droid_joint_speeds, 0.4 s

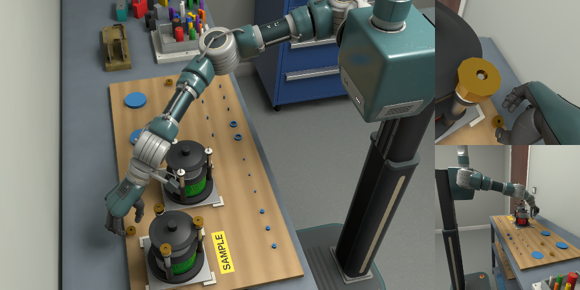R joints 77 7 -99 54 66 -40 31, 695 95 61, 1 0 -100, 87 49 1, 35, tips 15 22 124, 24 72 125, 6 71 125, -10 40 66, -22 39 60. Torso joints 789. Base. Camera 627 813 1088, -15 -67 -73, -97 22 0

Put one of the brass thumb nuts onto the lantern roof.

[-0.01, -0.01, -0.03, -0.02, 0.00, 0.03, 0.01, 0.64, 0.000, 0.000, 0.000, 0.000, 0.000, 0.000, 0.000, 0.000, 0.000, 0.000, 0.000, 0.000, 0.000, 0.000, 0.000, 0.001, 0.000, 0.000, 0.000]
